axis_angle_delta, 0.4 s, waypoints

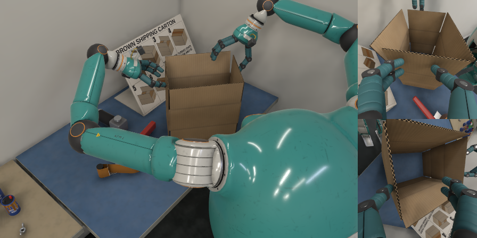R 488 -43 1111, -3 54 -84, 19 83 52, 100, tips 0 -59 145, 12 58 147, -12 58 146. L 505 205 1080, -4 -84 -54, -100 5 -2, 55, tips 0 37 145, 12 -35 146, -12 -36 146. Base. Camera -433 412 1786, 70 -20 -69, -28 -96 0

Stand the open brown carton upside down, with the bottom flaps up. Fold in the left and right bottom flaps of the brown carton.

right position: 0.7 3.7 -0.4; rotation: -0.92 0.35 -0.18 0.3; gripper: 9.1; index: 0.0 0.0 0.0; middle: 0.0 0.0 0.0
left position: -0.4 -3.7 -0.4; rotation: 0.86 -0.22 -0.46 6.4; gripper: 5.6; thumb: 0.0 0.0 0.0; index: 0.0 -0.1 0.0; middle: 0.0 0.0 0.0
base: 0.0 0.0 0.0
